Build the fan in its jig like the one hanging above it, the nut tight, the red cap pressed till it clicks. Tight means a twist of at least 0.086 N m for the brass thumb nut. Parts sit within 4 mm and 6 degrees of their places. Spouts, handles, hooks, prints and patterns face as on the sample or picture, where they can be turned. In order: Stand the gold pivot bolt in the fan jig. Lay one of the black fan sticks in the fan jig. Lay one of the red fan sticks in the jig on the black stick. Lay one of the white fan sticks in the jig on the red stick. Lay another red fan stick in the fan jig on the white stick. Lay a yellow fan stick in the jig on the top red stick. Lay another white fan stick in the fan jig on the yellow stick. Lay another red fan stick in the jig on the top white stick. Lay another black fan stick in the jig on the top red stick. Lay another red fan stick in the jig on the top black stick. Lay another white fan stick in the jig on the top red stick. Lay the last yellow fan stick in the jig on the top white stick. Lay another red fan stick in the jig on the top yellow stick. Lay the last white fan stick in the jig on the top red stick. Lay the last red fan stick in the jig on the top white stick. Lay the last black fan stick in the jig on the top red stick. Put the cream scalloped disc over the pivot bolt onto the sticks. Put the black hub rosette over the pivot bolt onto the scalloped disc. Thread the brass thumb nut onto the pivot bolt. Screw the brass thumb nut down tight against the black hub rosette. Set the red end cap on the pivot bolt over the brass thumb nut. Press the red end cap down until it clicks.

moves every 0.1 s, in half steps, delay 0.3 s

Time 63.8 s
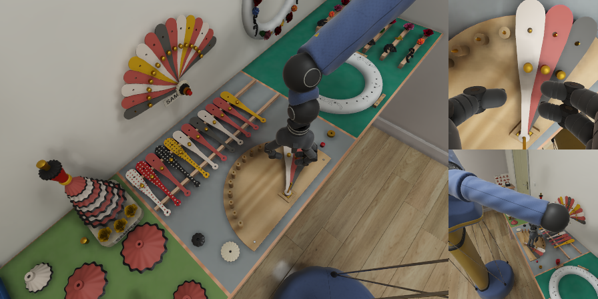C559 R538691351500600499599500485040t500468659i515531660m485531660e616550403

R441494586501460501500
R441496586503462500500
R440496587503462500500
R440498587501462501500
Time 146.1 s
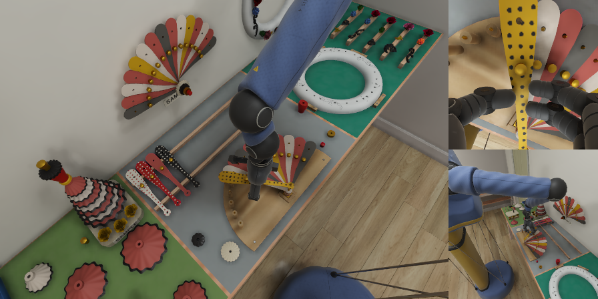C559 R511686328501600507527493596013t500479659i515516660m485514660e566542393

R500504497
R500504497
R500504497
R500506497
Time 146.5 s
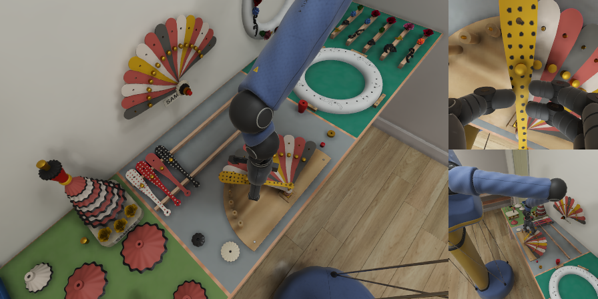C559 R511687328501600507527493596013t500479659i515516660m485514660e566542393

hold
hold
hold
R500506497
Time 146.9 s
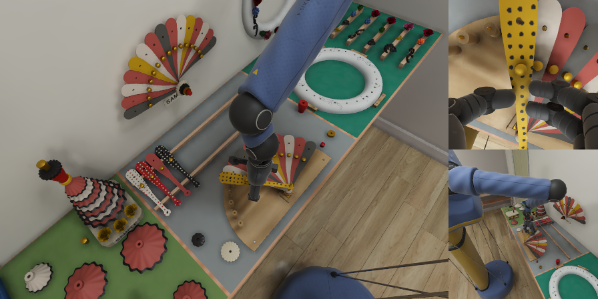C559 R511689328501600507527493596013t500479659i515516660m485514660e566543393

R500516497
R501522499
R500520500e496508496
R501516499e496508496
R500512497e500510497
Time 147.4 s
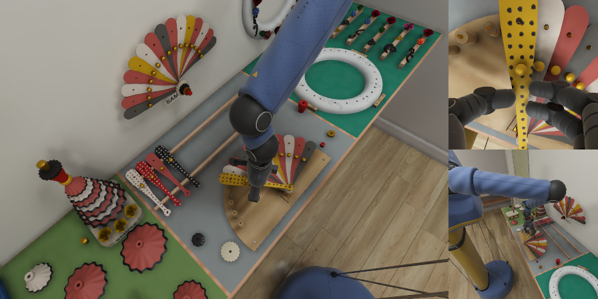C559 R511691328501600507527493596013t500479659i515516660m485514660e566545393

Re504510499
R500500497
hold
hold
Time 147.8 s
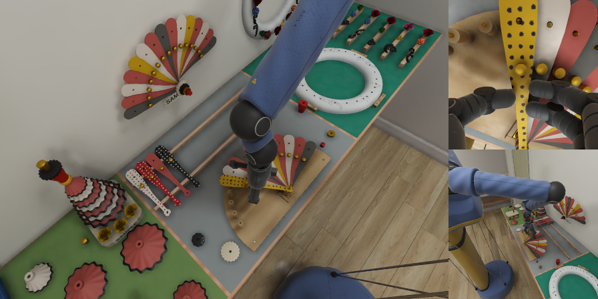C559 R511695328501600507527492596013t500479659i515516660m485514660e565547392

Rt500502499i500497498
Rt500501500i500499500m500499500
Rt500499500i500501500m500501500
Rt500498500i500503500m500503500
Rt500496500i500504500m500504500
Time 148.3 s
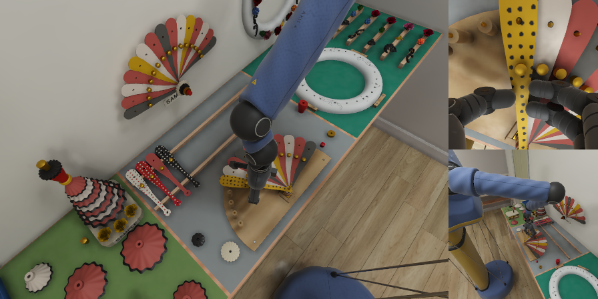C559 R511695328501600507527493596013t500479659i515516660m485514660e565547392

Rt500495500i500505500m500505500
Rt500489500i500512500m500514500
Ri500512500
Rt500495501i500509500
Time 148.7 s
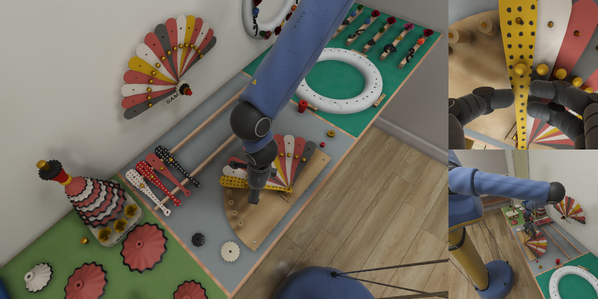C559 R511695328501600507527493596017t500477659i515518660m485516660e565547392

Rt500499500
R500496497
R500486497
R497474500500502500500
